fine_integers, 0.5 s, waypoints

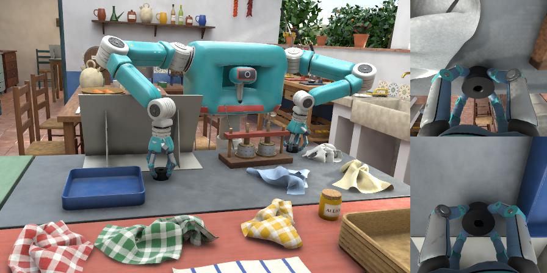R 404 -414 23, -1 0 -100, -76 -65 1, 47, tips 0 -30 122, 30 0 122, 0 30 123, -30 0 123. L 228 206 22, -17 -1 -98, 64 -76 -11, 47, tips 0 29 123, 30 0 123, 0 -31 123, -31 0 123. Base. Camera 1489 -644 452, -91 32 -26, 32 95 4
40442,-41424,2321,28481,-13158,-81,4651,0,-3026,12242,2975,0,12247,0,2965,12274,-3027,0,12287,22847,20564,2238,-28893,-10644,2564,4661,0,2851,12258,2977,0,12254,0,-3150,12257,-3060,0,12283,0,0,0

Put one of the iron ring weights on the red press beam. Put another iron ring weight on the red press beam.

40568,-41301,7688,28482,-13134,-39,3190,0,-360,10916,-611,0,10244,0,-690,10165,748,0,10177,23391,20577,4675,-28893,-10643,2587,3201,0,262,10929,-618,0,10214,0,556,10187,646,0,10136,27,0,0
